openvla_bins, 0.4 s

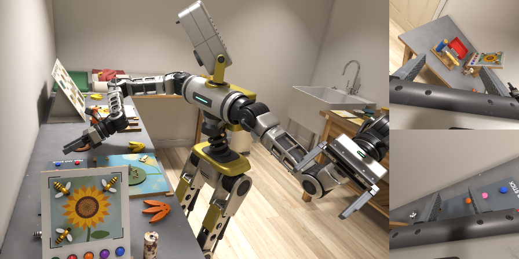R -460 71 1031, -83 49 -26, -37 -14 92, 57. L 256 122 577, -79 56 -24, -61 -69 39, 110. Base. Camera 660, 12 -91 -39

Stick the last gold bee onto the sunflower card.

139 189 82 169 132 117 133 128 128 128 128 128 128 255 128 128 128
